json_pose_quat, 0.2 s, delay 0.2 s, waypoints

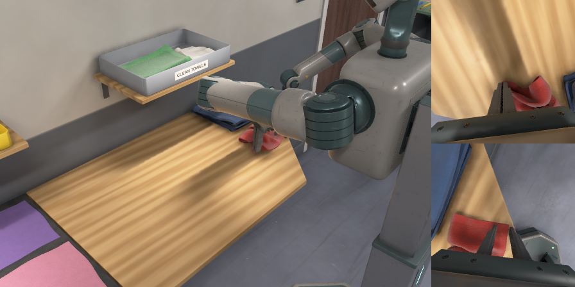R 554 -327 14, 6 2 -100, -94 -33 -6, 35. L 546 -143 34, 5 -1 -100, 96 -27 5, 3. Base. Camera -299 1010 1015, 56 -61 -56, -73 -68 0
{"right": {"position": [0.554, -0.327, 0.014], "rotation": [0.025, -0.814, 0.580, -0.016], "gripper": 0.035}, "left": {"position": [0.546, -0.143, 0.034], "rotation": [0.021, 0.796, 0.604, 0.018], "gripper": 0.003}, "base": [0.000, 0.000, 0.000]}

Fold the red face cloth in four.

{"right": {"position": [0.563, -0.325, 0.010], "rotation": [0.022, -0.815, 0.580, -0.014], "gripper": 0.018}, "left": {"position": [0.545, -0.143, 0.034], "rotation": [0.017, 0.795, 0.606, 0.017], "gripper": 0.000}, "base": [0.000, 0.000, -0.001]}
